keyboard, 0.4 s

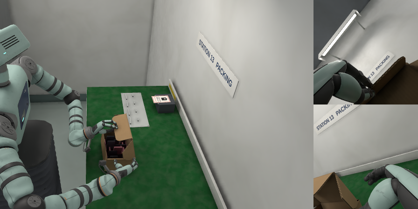R -42 948 835, -13 34 93, 99 -1 14, 69, tips 13 -2 104, 18 80 106, 4 80 105. L -106 917 1014, 96 19 23, -18 98 -5, 0, tips 12 -33 104, 18 -43 105, 2 -45 104. Base. Camera 1123, 6 59 80, 99 -11 0

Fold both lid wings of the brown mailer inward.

R> x1 L> a3 r4 s1 thumb -2 12 7 index 1 -8 5 middle -1 -5 3
